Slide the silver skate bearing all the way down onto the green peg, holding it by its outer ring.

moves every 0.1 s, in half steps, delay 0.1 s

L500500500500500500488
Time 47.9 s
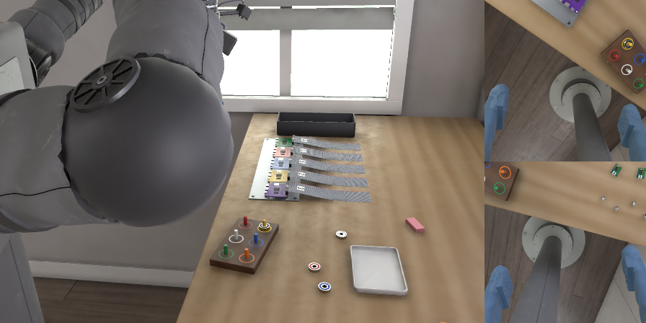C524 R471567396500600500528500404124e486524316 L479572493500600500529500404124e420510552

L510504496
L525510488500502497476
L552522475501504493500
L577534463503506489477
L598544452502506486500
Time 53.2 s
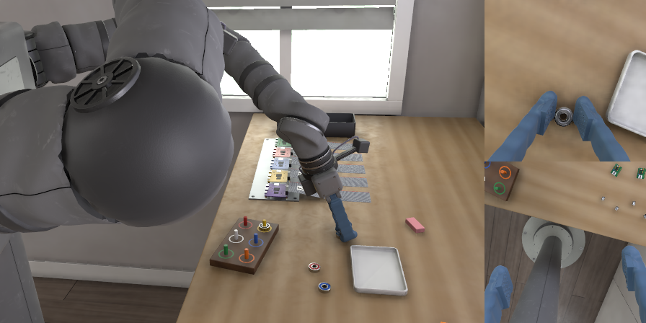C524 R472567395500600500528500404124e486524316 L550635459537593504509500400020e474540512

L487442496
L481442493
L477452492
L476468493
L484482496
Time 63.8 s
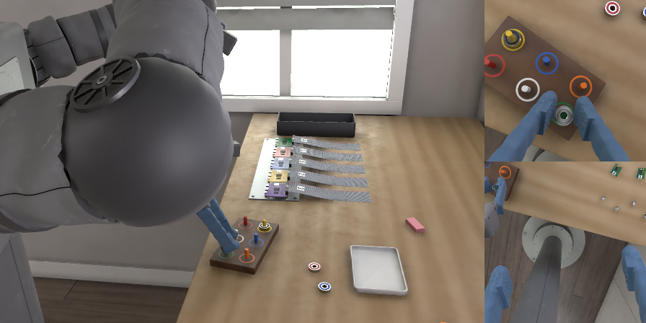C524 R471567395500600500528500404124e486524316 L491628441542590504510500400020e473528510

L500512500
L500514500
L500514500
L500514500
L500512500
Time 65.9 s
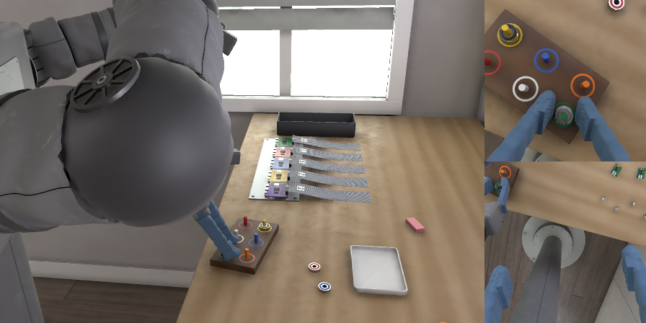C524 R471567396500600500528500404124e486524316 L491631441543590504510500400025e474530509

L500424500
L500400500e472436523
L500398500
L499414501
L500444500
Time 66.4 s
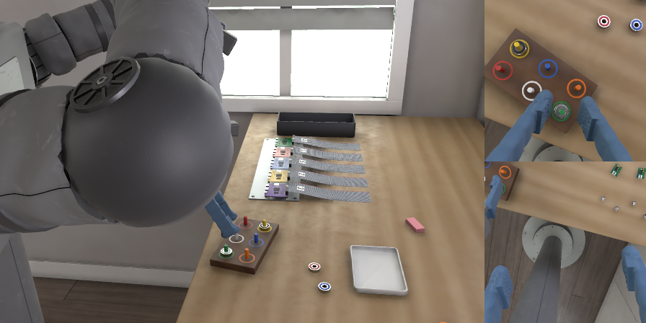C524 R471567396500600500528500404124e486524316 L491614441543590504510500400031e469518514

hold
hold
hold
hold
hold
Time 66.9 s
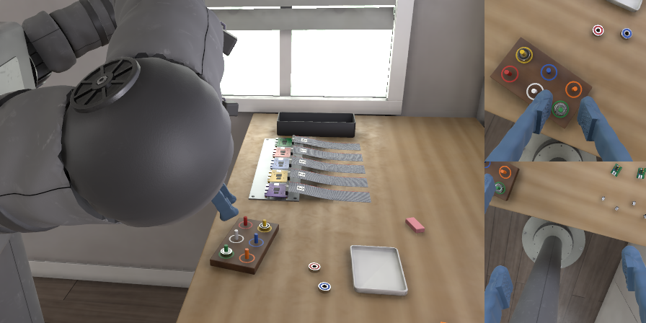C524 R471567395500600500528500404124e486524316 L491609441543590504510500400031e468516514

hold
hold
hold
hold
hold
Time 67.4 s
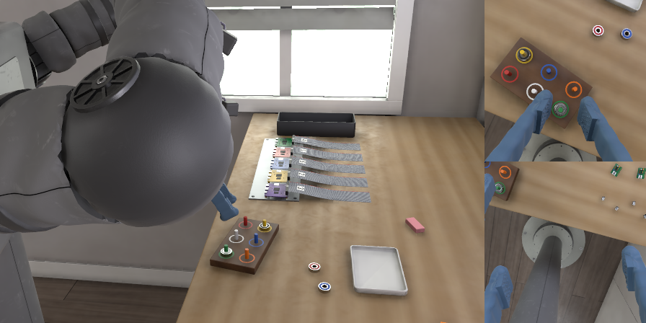C524 R471567396500600500528500404124e486524316 L491609441543590504510500400031e468516514

hold
hold
hold
hold
hold
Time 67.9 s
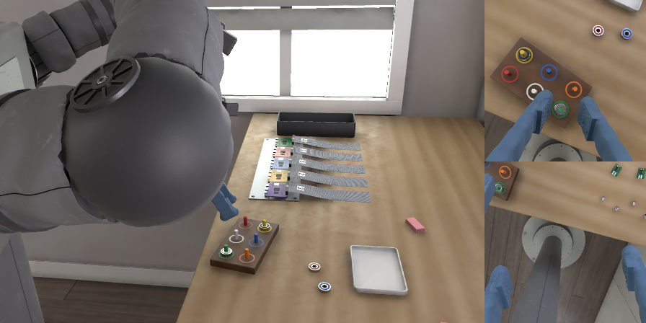C524 R471567396500600500528500404124e486524316 L491609441543590504510500400031e468516514

done
